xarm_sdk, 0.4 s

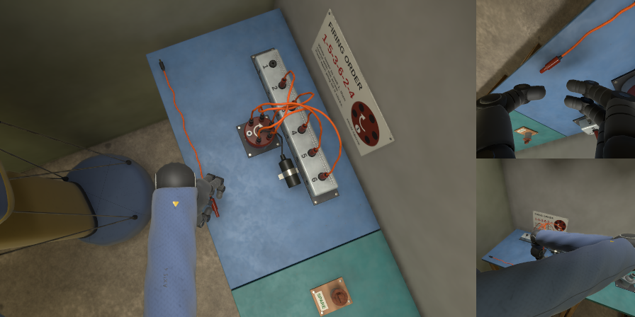R 600 -395 112, 23 -21 -95, 76 65 4, 32, tips 0 -28 159, 15 27 160, -15 26 160. Base. Camera 651 -466 1121, 9 15 -98, 88 -48 0
arm.set_servo_cartesian([599.7, -394.8, 111.9, 177.6, 17.7, 130.0])
arm.set_gripper_position(179)
arm.move_thumb(0.0, -28.0, 158.8)
arm.move_index(15.2, 27.0, 160.3)
arm.move_middle(-15.2, 26.2, 160.2)
base.move(0.0, 0.0, 0.0)

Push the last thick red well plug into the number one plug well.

arm.set_servo_cartesian([595.0, -402.2, 97.0, 176.9, 12.9, 113.1])
arm.set_gripper_position(181)
arm.move_thumb(0.0, -28.5, 158.6)
arm.move_index(15.2, 27.1, 160.4)
arm.move_middle(-15.2, 26.8, 160.2)
